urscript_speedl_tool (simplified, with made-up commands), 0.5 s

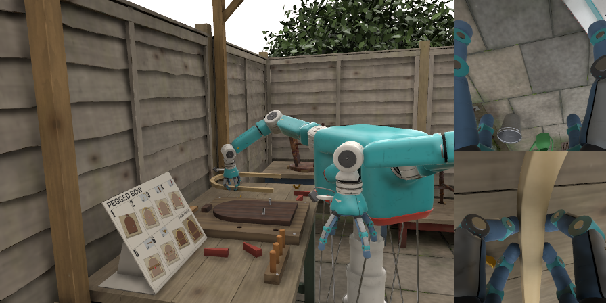R 12 502 1945, 8 96 28, 88 -20 44, 28, tips 0 -20 122, 21 0 122, 0 22 122, -23 0 123. L 286 371 862, 0 100 0, -26 0 96, 126, tips 0 73 123, 73 0 123, 0 -73 123, -73 0 123. Base. Camera 557, -1 15 99, 100 4 0

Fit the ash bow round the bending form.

right: speedl(in_tool([0.004, 0.006, -0.057, -0.01, 0.01, 0.00]), a=5)
right: rq_move(227)
right: set_thumb([0.000, 0.000, 0.000])
right: set_index([0.000, 0.000, 0.000])
right: set_middle([0.000, 0.000, 0.000])
right: set_ring([0.000, 0.000, 0.000])
left: speedl(in_tool([0.000, 0.000, 0.000, 0.00, 0.00, 0.00]), a=5)
left: rq_move(0)
left: set_thumb([0.000, 0.000, 0.000])
left: set_index([0.000, 0.000, 0.000])
left: set_middle([0.000, 0.000, 0.000])
left: set_ring([0.000, 0.000, 0.000])
set_base([0.000, 0.000, 0.000])
